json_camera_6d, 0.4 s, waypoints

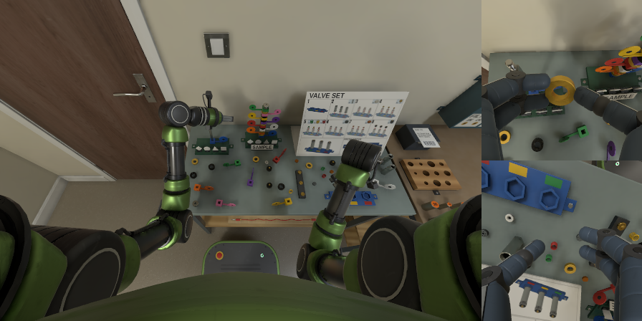R 388 73 696, 0 49 87, -93 33 -19, 38, tips 0 -28 146, 12 27 147, -12 27 147. L -90 -172 737, 15 -20 97, 99 11 -13, 23, tips 0 20 129, 12 -19 130, -12 -20 130. Base. Head 0 60. Camera 1551, 0 -50 -87
{"right": {"position": [0.388, 0.073, 0.696], "rotation": [0.378, 0.805, -0.458, -0.926, 0.329, -0.187], "gripper": 0.038, "thumb": [0.000, -0.028, 0.146], "index": [0.012, 0.027, 0.147], "middle": [-0.012, 0.027, 0.147]}, "left": {"position": [-0.090, -0.172, 0.737], "rotation": [0.081, -0.975, -0.209, 0.986, 0.109, -0.126], "gripper": 0.023, "thumb": [0.000, 0.020, 0.129], "index": [0.012, -0.019, 0.130], "middle": [-0.012, -0.020, 0.130]}, "base": [0.000, 0.000, 0.000], "head": [-0.001, 1.047]}

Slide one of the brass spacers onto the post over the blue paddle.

{"right": {"position": [0.388, 0.073, 0.696], "rotation": [0.378, 0.805, -0.458, -0.926, 0.328, -0.188], "gripper": 0.037, "thumb": [0.000, -0.028, 0.146], "index": [0.012, 0.027, 0.147], "middle": [-0.012, 0.027, 0.147]}, "left": {"position": [-0.134, -0.204, 0.730], "rotation": [-0.607, -0.750, 0.262, 0.794, -0.583, 0.171], "gripper": 0.008, "thumb": [0.000, 0.014, 0.127], "index": [0.012, -0.013, 0.127], "middle": [-0.012, -0.013, 0.127]}, "base": [0.000, 0.000, 0.000], "head": [-0.001, 1.047]}
